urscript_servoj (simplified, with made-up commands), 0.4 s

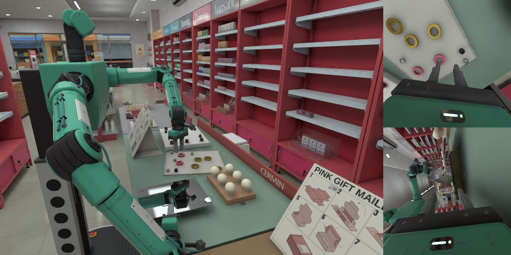R joints 50 71 -107 65 8 89 -57, 414 -484 68, 12 99 -10, 2 -10 -99, 55. L joints 92 14 -118 101 86 -62 35, 504 3 113, 0 0 -100, -79 -61 0, 33. Torso joints 751. Base. Camera 371 -1176 618, 16 94 -30, 98 -18 -2
right: servoj([0.8696, 1.2406, -1.8689, 1.1302, 0.1395, 1.5463, -0.9997])
right: rq_move(128)
left: servoj([1.6071, 0.2484, -2.0669, 1.7591, 1.5044, -1.0785, 0.6092])
left: rq_move(179)
set_torso([0.751])
set_base([0.000, 0.000, 0.0000])

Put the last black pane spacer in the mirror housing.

right: servoj([0.8675, 1.2368, -1.8695, 1.1265, 0.1408, 1.5465, -1.0023])
left: servoj([1.5145, 0.1173, -2.0979, 1.6771, 1.4386, -1.0441, 0.6202])
set_torso([0.753])
set_base([0.000, 0.000, -0.0004])
